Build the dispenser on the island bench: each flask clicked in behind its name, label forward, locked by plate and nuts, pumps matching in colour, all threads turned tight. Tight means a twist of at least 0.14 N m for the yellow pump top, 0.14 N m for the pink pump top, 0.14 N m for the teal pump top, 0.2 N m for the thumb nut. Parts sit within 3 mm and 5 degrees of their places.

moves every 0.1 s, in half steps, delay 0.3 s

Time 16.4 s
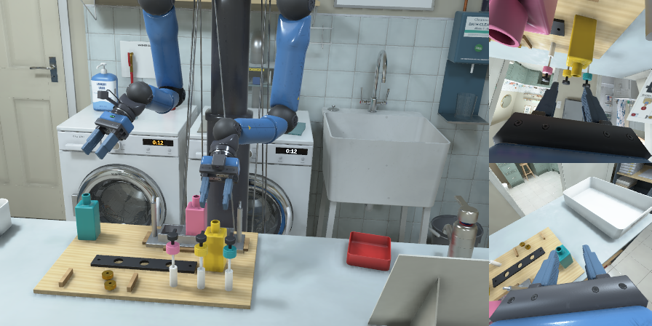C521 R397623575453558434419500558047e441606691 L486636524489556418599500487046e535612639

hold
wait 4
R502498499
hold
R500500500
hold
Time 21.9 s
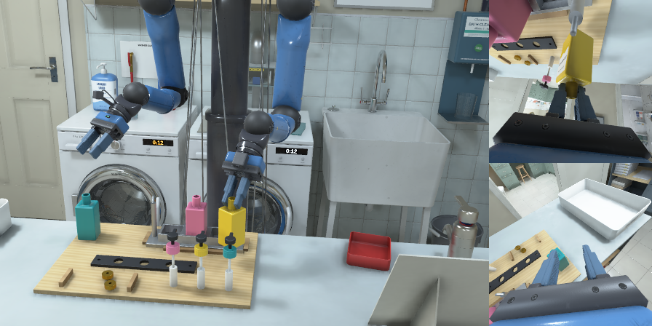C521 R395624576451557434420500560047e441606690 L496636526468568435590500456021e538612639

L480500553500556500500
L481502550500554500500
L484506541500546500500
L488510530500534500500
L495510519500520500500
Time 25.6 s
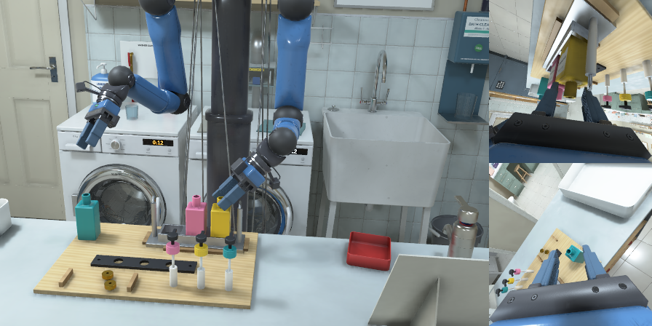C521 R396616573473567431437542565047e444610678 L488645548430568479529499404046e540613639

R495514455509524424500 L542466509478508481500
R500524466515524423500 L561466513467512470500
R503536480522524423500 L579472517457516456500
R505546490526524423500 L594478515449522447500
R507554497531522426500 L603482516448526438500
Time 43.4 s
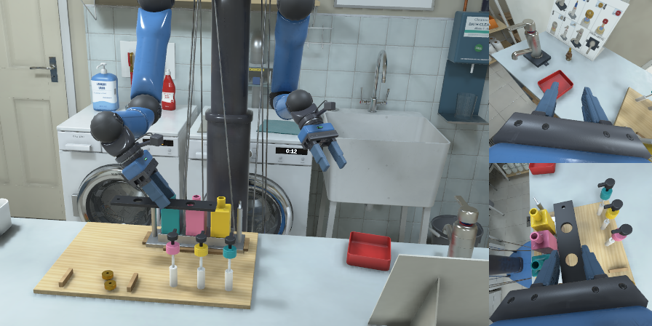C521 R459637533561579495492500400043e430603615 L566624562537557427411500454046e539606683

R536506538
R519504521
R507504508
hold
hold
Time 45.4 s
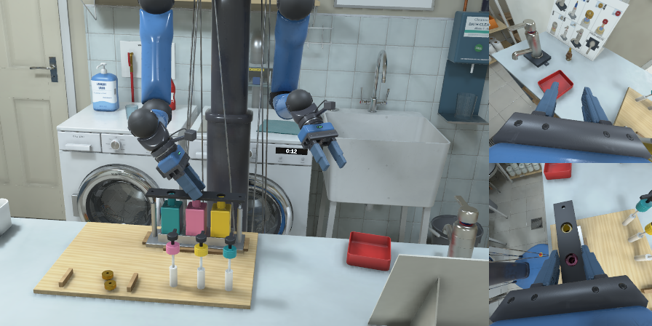C521 R476640550561579495492500400043e435609631 L566624562537557427411500454046e539606683

hold
hold
R500498500
R501496502
R501496502497502499500
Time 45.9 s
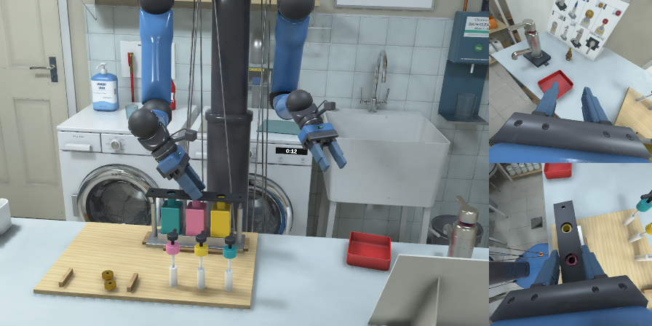C521 R476640549561579495492500400043e435609631 L566624562537557427411500454046e539606683

R501500502
R501504502500500500500
R501506502
R500506500
R500508500
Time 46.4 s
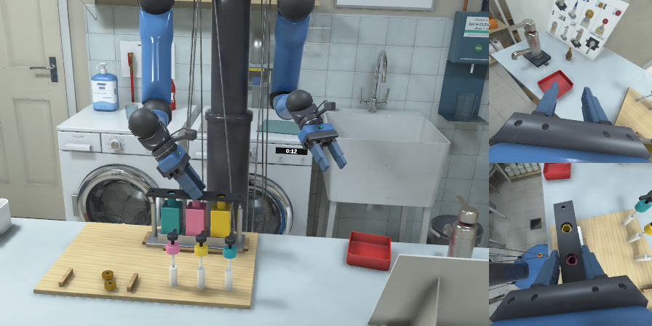C521 R476640550561579494491499400043e435609632 L566624562537557427411500454046e539606683

R500510500
R500510500
R500510500
R498510501
R498510501
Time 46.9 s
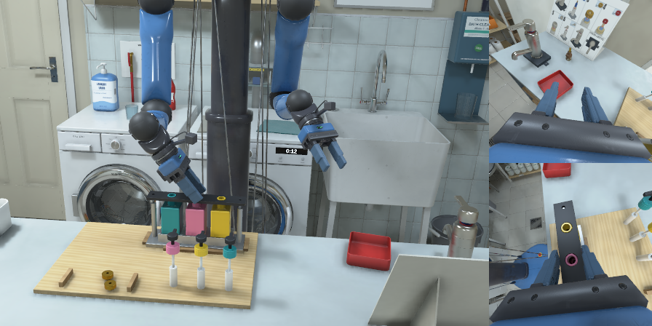C521 R476643549561579494491499400043e435609632 L566624562537557427411500454046e539606683

R500508500
R500508500
R500508500
R500504500
hold
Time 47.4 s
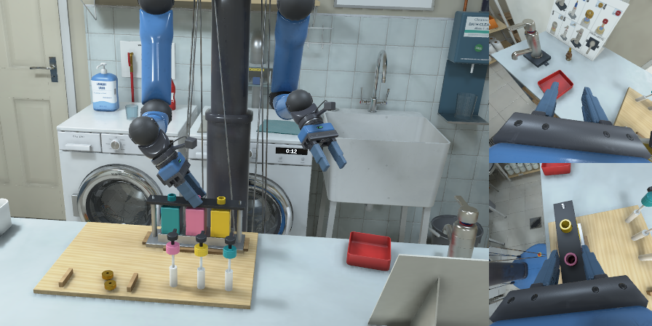C521 R476645550561579494491499400043e435609632 L566624562537557427411500454046e539606683

R500500500
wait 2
R500500500500500500512
R501498502
hold
R500496500
R500492500
R497486499
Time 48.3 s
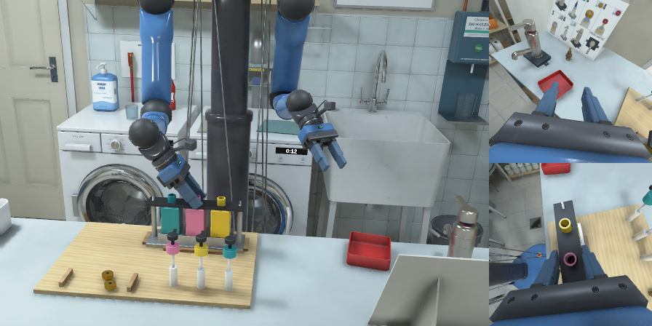C521 R476646550562579494491499400043e435610632 L566624562537557427411500454046e539606683

R492476497500502500500
R486466492500506500500
R472462483498512501500
R456462470498520501500
R439470453496530500500
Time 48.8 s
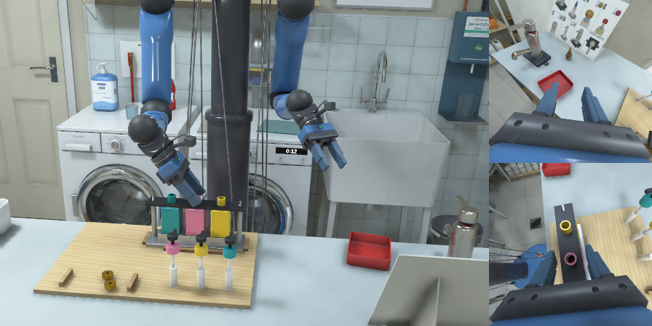C521 R475643549562579494491499400055e435609632 L566624562537557427411500454046e539606683

R423480440495538498500
R413488429494544496500
R407496425492548497500
R410512428492548495500
R417526434490546491500
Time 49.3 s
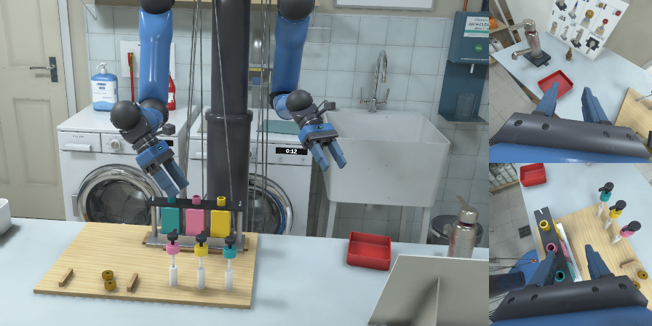C521 R462634539559578477468497405055e432609630 L566624562537557427411500454046e539606683

R426544441489546489500
R432560447489546489500
R442574454489544487500
R451580461488540485500
R460572468489534489500
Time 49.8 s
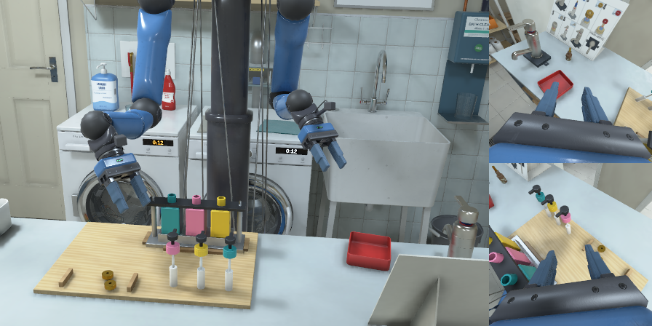C521 R438639520548571448430494429055e427608628 L566624562537557427411500454046e539606683

R467558476490528491500
R478540483493520494500
R488526490496512495500
R494512496
hold
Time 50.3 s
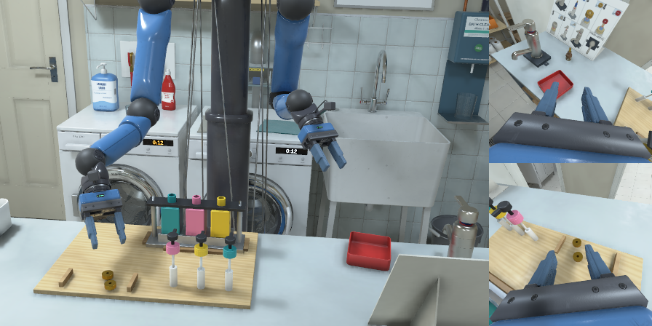C521 R424659509533559426409499459055e425608628 L566624562537557427411500454046e539606683

hold
hold
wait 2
R501500502
hold
R501500502
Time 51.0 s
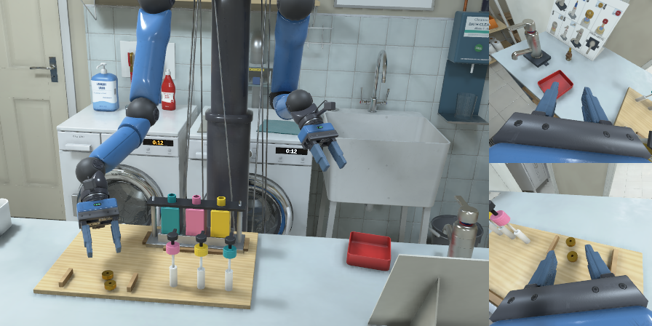C521 R423661508531558424408500462055e425607627 L566624562537557427411500454046e539606683

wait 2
R503506497500500500485
R505516492
R507528484
R507538480
R507540480
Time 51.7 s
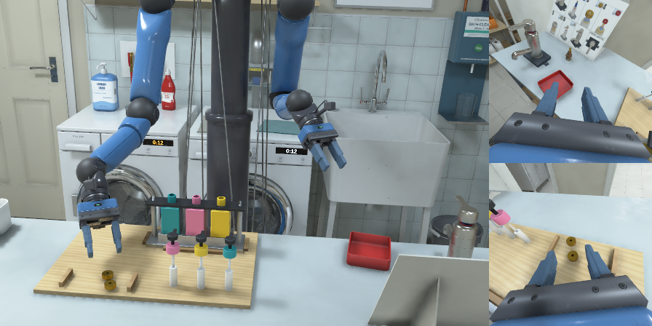C521 R423662508531558425408500462055e425607627 L566624562537557427411500454046e539606683

R506536483
R503524490
R501512497
hold
hold
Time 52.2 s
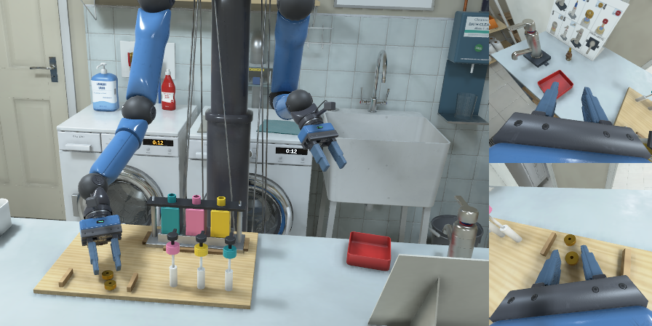C521 R425672503531558425408500462040e424603617 L566624562537557427411500454046e539606683

R500500500
hold
hold
hold
hold
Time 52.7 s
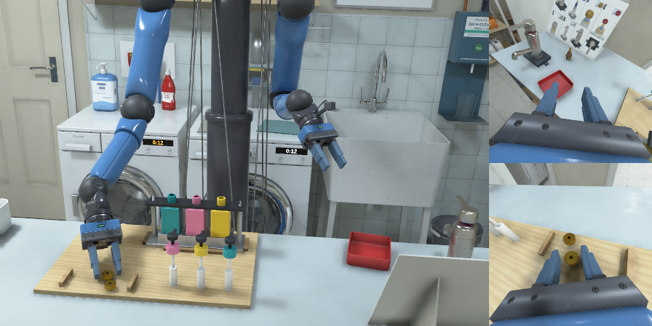C521 R425673503531558425408500462040e424603616 L566624562537557427411500454046e539606683

R501500502500500500460
hold
hold
hold
hold
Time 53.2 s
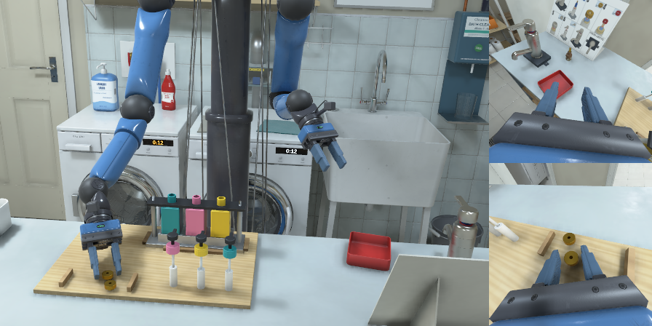C521 R425673503531558425408500462040e424603616 L566624562537557427411500454046e539606683

R500498500
R500494500
R500488500
R501476504
R504456509
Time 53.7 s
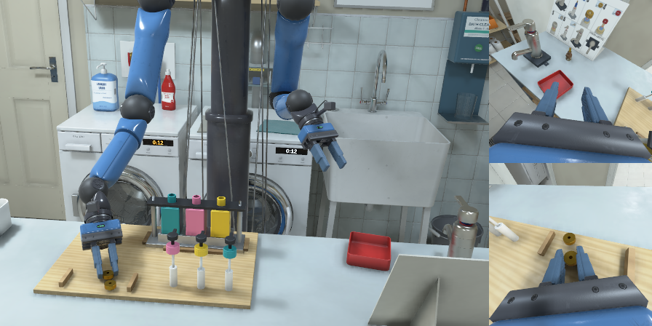C521 R425673503531558425408500462025e424603616 L566624562537557427411500454046e539606683

R507434519498500501500
R512418525
R514408531
R515406533
R517414538
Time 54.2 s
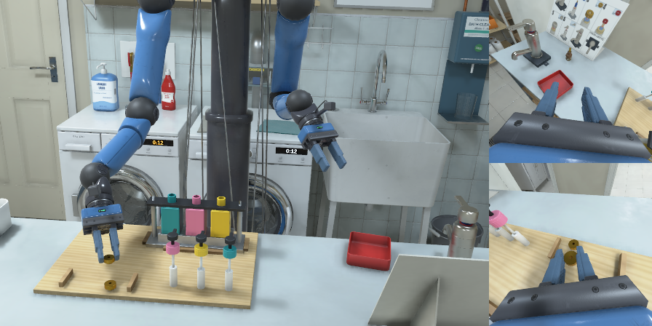C521 R427659507531558424407499462025e427608627 L566624562537557427411500454046e539606683

R520426546
R526446556
R534468571
R537484584
R539492590
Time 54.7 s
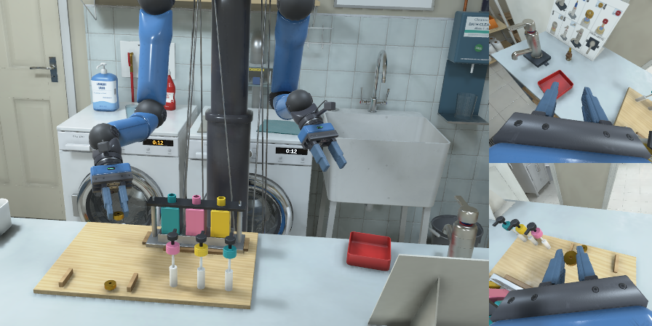C521 R431639517530558424407499462025e429611638 L566624562537557427411500454046e539606683

R538500588
R536504583
R531506569
R521510550
R513510529
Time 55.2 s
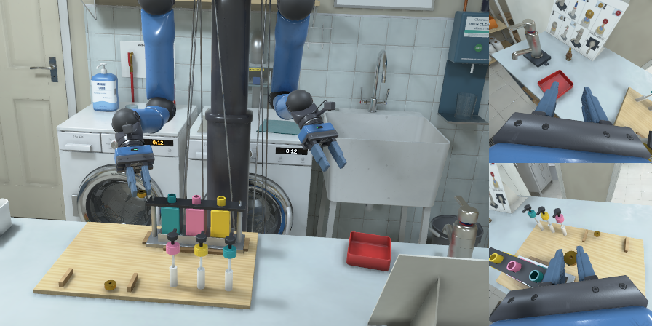C521 R442636543531558424407499462025e435613666 L566624562537557427411500454046e539606683

R507508512
R501506504
hold
hold
hold
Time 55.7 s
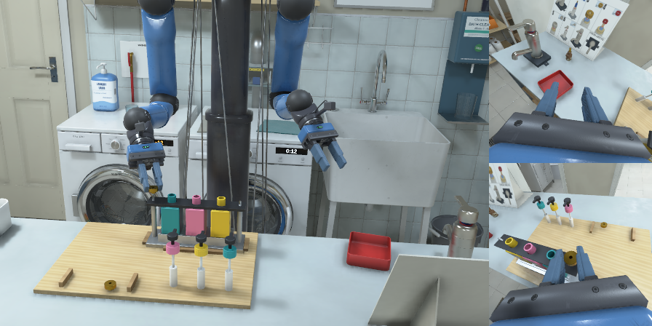C521 R446638550531557424408499462025e435611674 L566624562537557427411500454046e539606683

hold
hold
R499498498
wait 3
R498504501
R499506503
R501506502502500499500
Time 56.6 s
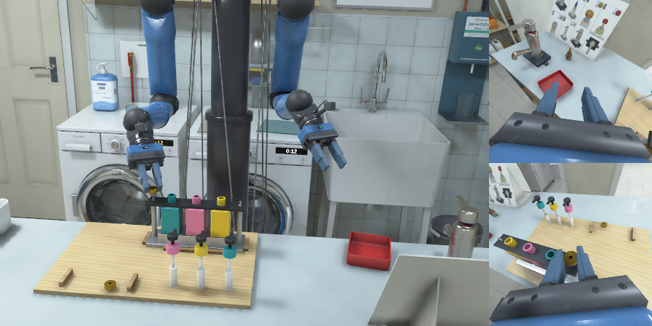C521 R445638550531557424408499462025e435611674 L566624562537557427411500454046e539606683

R501508502
R500508500
R500506500
R500506500
R500508500
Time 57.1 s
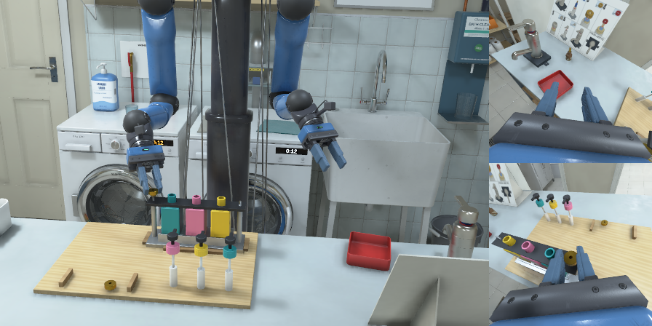C521 R445640550531558425408500462025e435611674 L566624562537557427411500454046e539606683

R500508500
R500506500
hold
hold
R500500500500500500515
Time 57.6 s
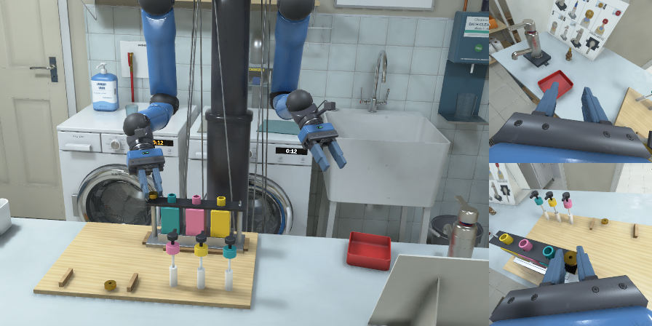C521 R445642550531558425408500462025e435611674 L566624562537557427411500454046e539606683

hold
hold
R500498500
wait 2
R499494503
R497486503
R496478500
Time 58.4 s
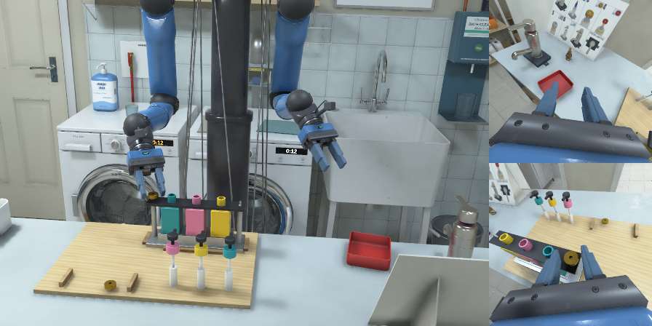C521 R445642550531558425408500462040e435611674 L566624562537557427411500454046e539606683

R493470492
R488462475
R483462455
R480466431
R477474412
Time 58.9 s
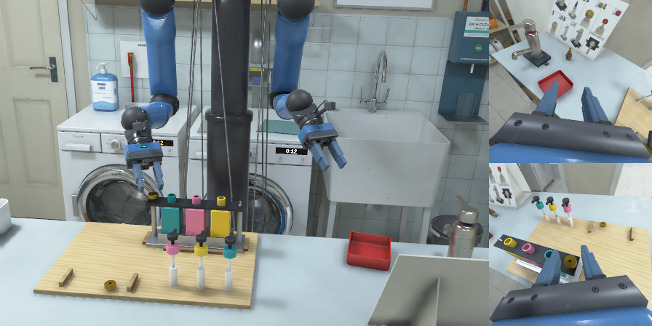C521 R444637550531558425408500462040e436611673 L566624562537557427411500454046e539606683

R475484401497500499500
R474494394
R474508399
R477524406
R478546416
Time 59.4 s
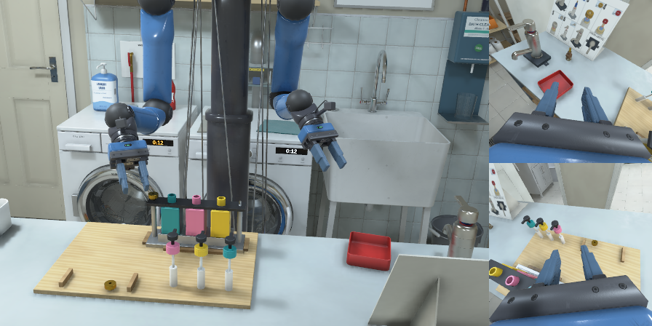C521 R438630527532557424408500462040e433613652 L566624562537557427411500454046e539606683

R480562426498500501500
R484574436
R487578443
R489570455
R490558468
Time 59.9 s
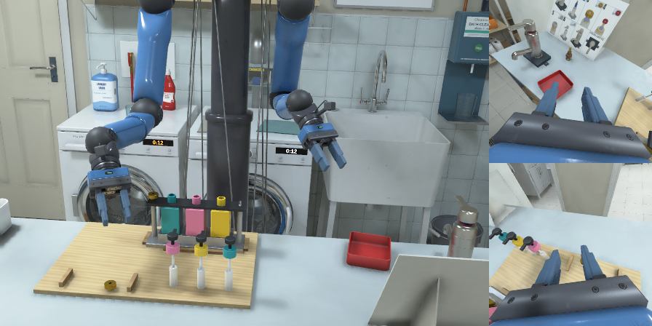C521 R432641503532556424408500461040e428608628 L566624562537557427411500454046e539606683

R492542479
R496526489
hold
R500502500
hold
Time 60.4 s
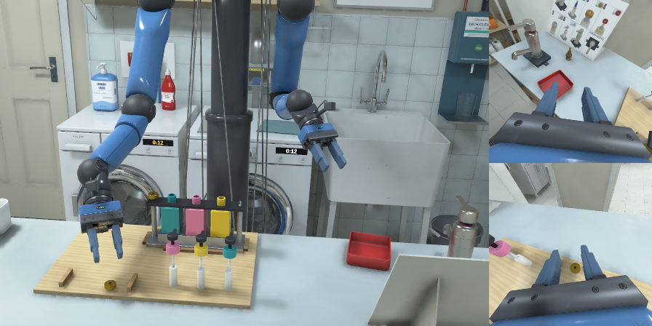C521 R429657492532556424408500461040e425601613 L566624562537557427411500454046e539606683

R500500500
R500502500 L500500500
R500510500e500510500 L500510500e500510500
R500526500e501528502 L500526500e500526500
R500540500e501540502 L500540500e500540500
R500544500e500544500 L500544500e500542500
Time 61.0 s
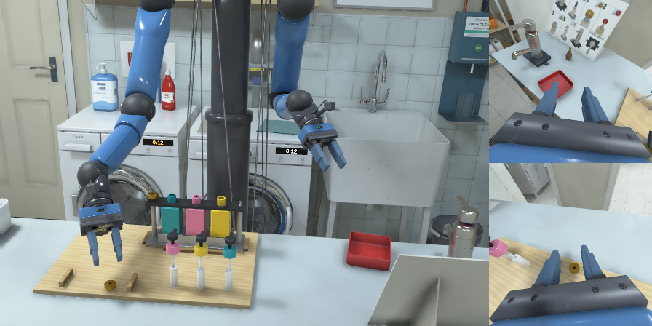C521 R429657492532556424408500462040e425601612 L566624562537557427411500454046e539606683

R500542500e500542500 L500542500e500542500
R500532500e501538502 L500532500e500538500
R500516500e501522502 L500516500e500522500
hold
hold
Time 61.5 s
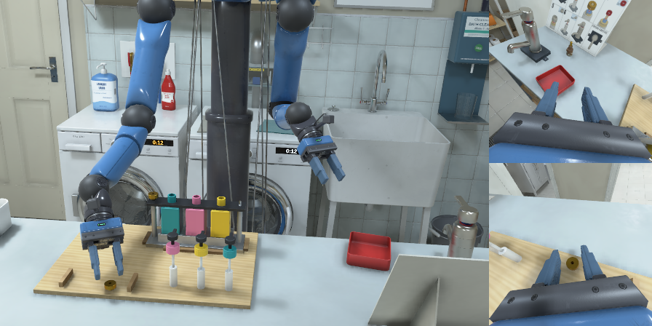C521 R429668492532556424408500462040e425610612 L566634562537557427411500454046e539616683

hold
hold
R500506500
R503514501499500498500
R504518500
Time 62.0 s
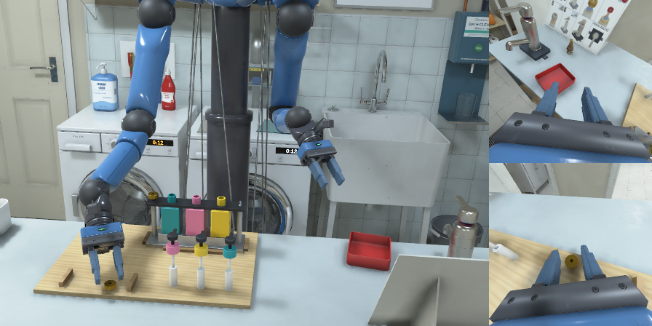C521 R429670492532556424408500462040e425613612 L566636562537557427411500454046e539619683

R502516499
hold
R501502502
hold
hold
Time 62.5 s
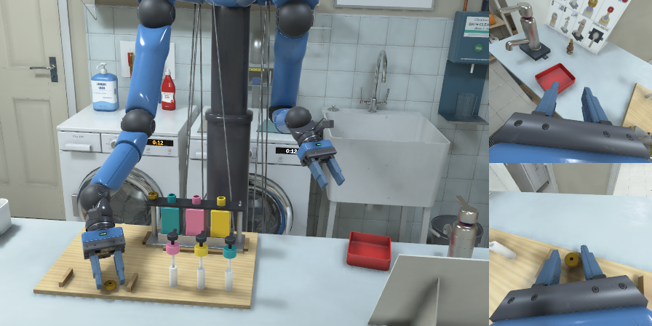C521 R430673492532556424408501462040e425612611 L566636562537557427411500454046e539619683

R500500500498500501460
hold
hold
hold
hold
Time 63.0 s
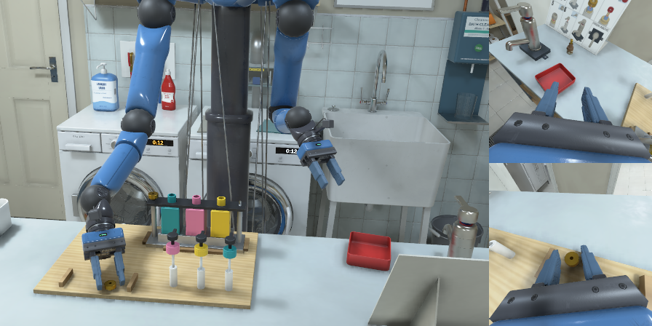C521 R430673492532555423408500462040e425612611 L566636562537557427411500454046e539619683

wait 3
R500494500 L501494502
R500482500e501482502 L501482502e500482500
R500466500e500464500 L500466500e500464500
R501454502e501458502 L500456500e500456500
R501454502e501460504 L501454502e500458500
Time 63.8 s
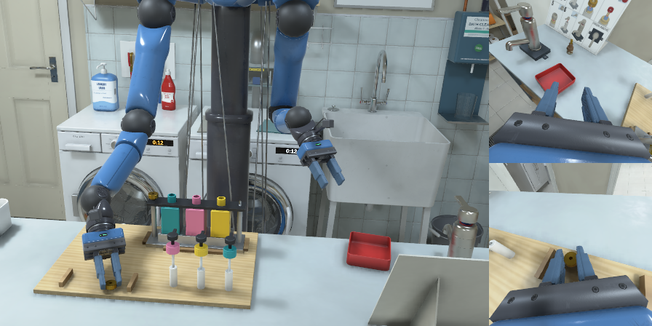C521 R430672492532555423408500462025e425611611 L566635562537557427411500454046e539617683

R500460500e500460500 L501460502e500460500
R500474500e499466496 L500474500e501466502
hold
hold
hold
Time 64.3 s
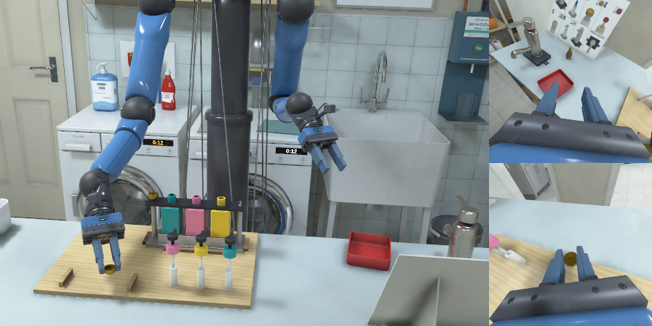C521 R430661492532555423408500462025e425600611 L566624562537557427411500454046e539606683

hold
hold
R501490502
R501482504503500501500
R512468510503498501500
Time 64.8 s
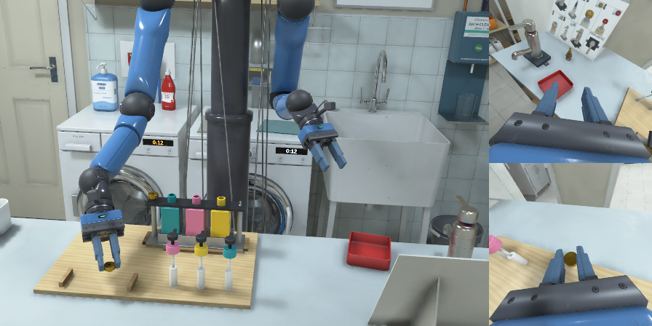C521 R430661492532555423408500462025e425600611 L566624562537557427411500454046e539606683

R527454520500494500500
R542442531500490500500
R553432537499488498500
R559432542499488498500
R565438546500488500500
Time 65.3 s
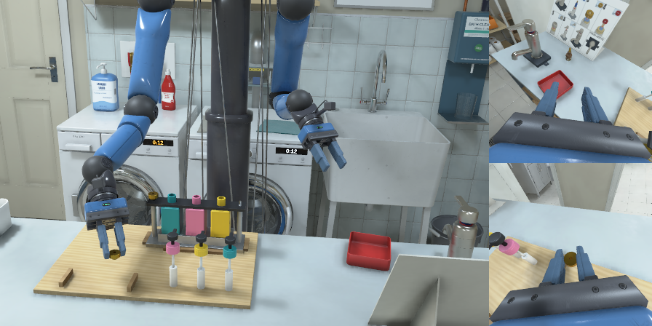C521 R434653496534557425409500459025e426603616 L566624562537557427411500454046e539606683

R570452548500486500500
R573468551499486498500
R579482555499486498500
R582494558500486500500
R583498560500486500500
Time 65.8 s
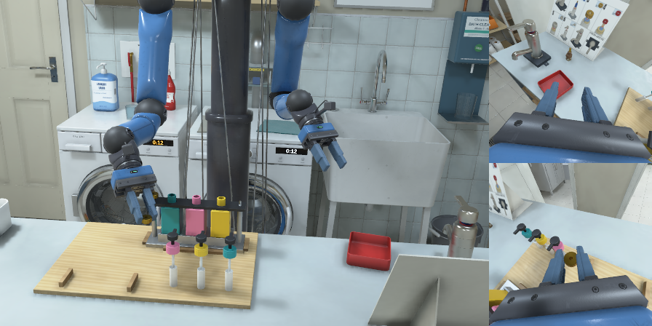C521 R451637508542556429414500449025e431608628 L566623562537557427411500454046e539606683

R584498562499486498500
R586500561499486498500
R583500560500486500500
R583500560500488500500
R583500560500488500500
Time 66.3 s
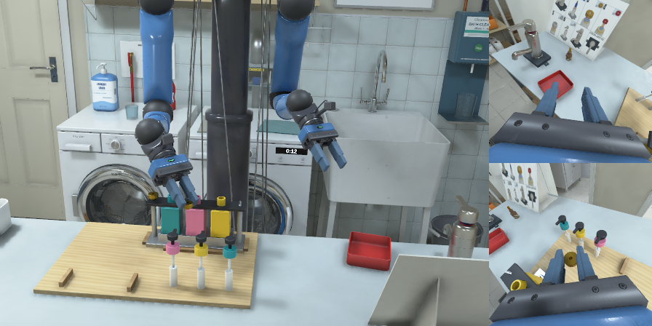C521 R474636525551556435421500438025e435611641 L566623562537557427411500454046e539606683

R580502557500486500500
R571504552499488498500
R554506541499492498500
R537508529502494499500
R520508514502496499500
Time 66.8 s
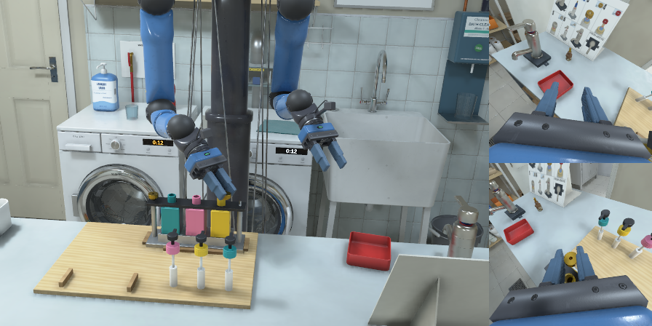C521 R497636541558556441429500429025e436613650 L566623562537557427411500454046e539606683

R506506504500498500500
R501502502
hold
R500500500
hold
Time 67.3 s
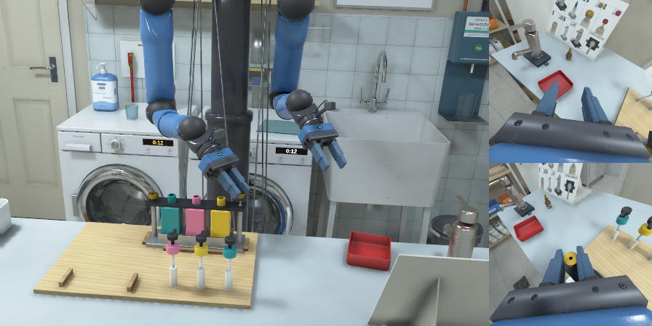C521 R504638546561556444432500427025e436613652 L566623562537557427411500454046e539606683

hold
R500502500
R502504499499500498500
R502506499
R500508500
R500508500
R501506502
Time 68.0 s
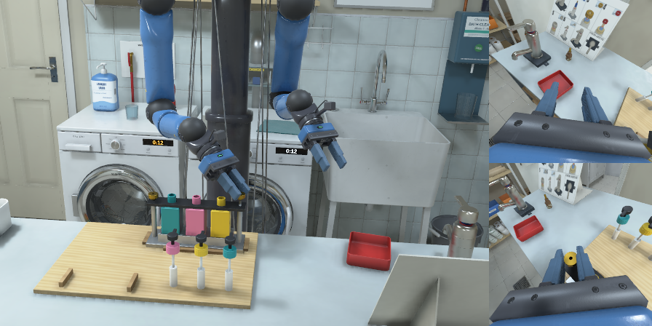C521 R504639546561556444432500427025e436613652 L566623562537557427411500454046e539606683

R501506502
R500508500
R500508500
R500506500
hold
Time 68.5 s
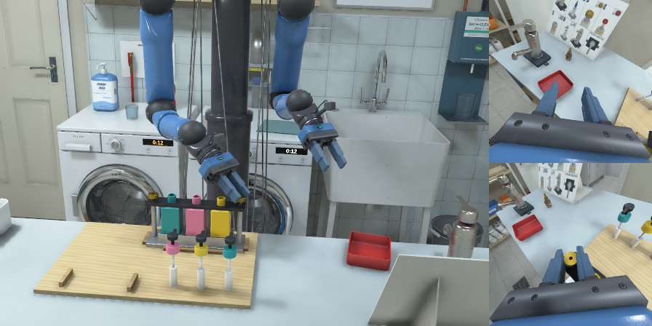C521 R504641546561556444432500427025e436613652 L566623562537557427411500454046e539606683

hold
R500498500500498500514 L500500500500500500494
L498500501
L491498499498498501500
L483496496498496505500
L475494490494492513500
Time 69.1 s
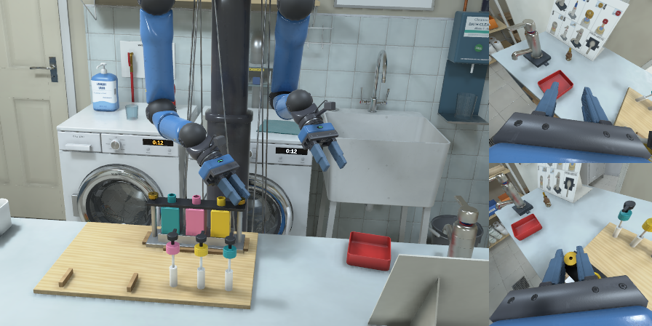C521 R504642546561556443432500427025e436613652 L566624562537557427411500454046e539606683

L468492489489484521500
R499494503 L463494487483474532500
R497486503 L460496485477464545500
R491478505498498505500 L463496488472458556500
R486470508496494512500 L466498490469454559500
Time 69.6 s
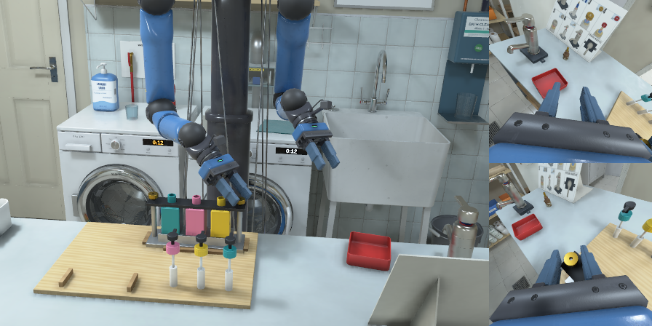C521 R504642546561556444432500426039e436613652 L560622560537557427415489448040e543607681

R482466509492486523500 L466500490468452562500
R478466509488476535500 L466500490469450563500
R474472506486466546500 L468500489469450563500
R469480503482460554500 L467500487467450564500
R462490502482452558500 L468500489467450564500
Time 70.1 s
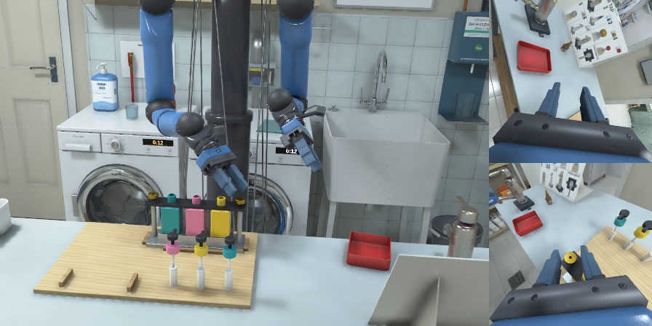C521 R501635548558561446439488422039e436613652 L549622557537557427466435432040e548609673

R458496503483446562500 L468500489468452562500
R456498504486442563500 L466500490471452563500
R455502505490440562500 L467500491474450566500
R452504503494436558500 L467502491476448567500
R449504502498432556500 L466504490484448569500
